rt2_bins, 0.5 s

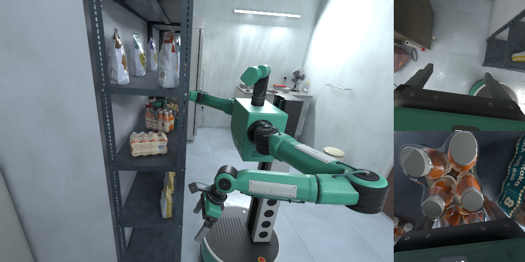R 637 -373 1035, 0 0 -100, -53 -85 0, 94. L 398 530 949, 39 0 -92, -1 -100 -1, 110. Base. Camera 464 1050 1518, -7 -92 -38, -100 5 6

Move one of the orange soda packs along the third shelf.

0 152 52 128 128 127 56 58 128 128 128 128 128 128 0 128 128 128
